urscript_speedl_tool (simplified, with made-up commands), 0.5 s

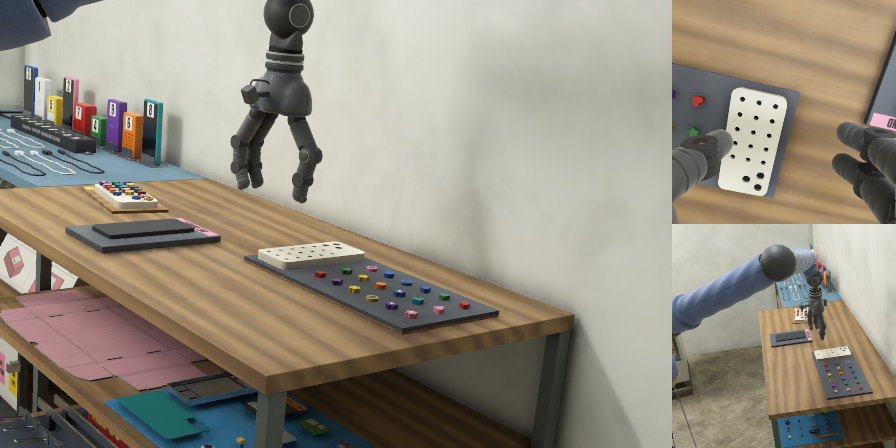R -71 296 1566, -1 100 0, -74 -1 67, 89, tips 0 -57 177, 15 55 178, -15 55 179. Base. Camera 429, 2 22 97, 100 -9 0

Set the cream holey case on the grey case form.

speedl(in_tool([-0.047, -0.073, 0.099, 0.00, 0.01, 0.29]), a=5)
rq_move(105)
set_thumb([0.000, 0.000, 0.000])
set_index([0.000, 0.000, 0.000])
set_middle([0.000, 0.000, 0.000])
set_base([0.000, 0.000, 0.000])
